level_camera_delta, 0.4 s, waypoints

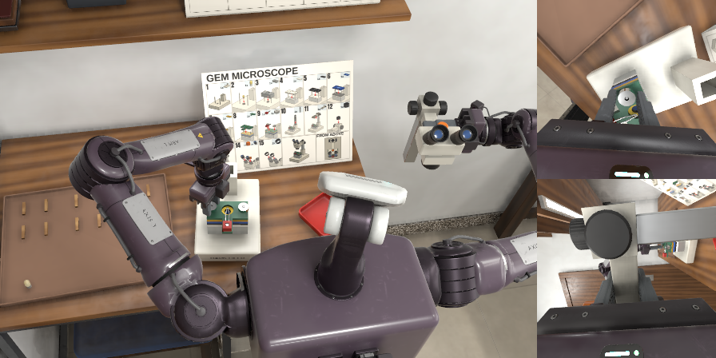R 416 1058 928, -100 0 -2, 0 100 0, 30. L -88 1264 841, 0 100 0, 48 1 87, 31. Base. Camera 1404, 4 81 59, 100 -4 0

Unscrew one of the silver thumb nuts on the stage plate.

R499497499500500500470 L499501499501392500469 B500500500
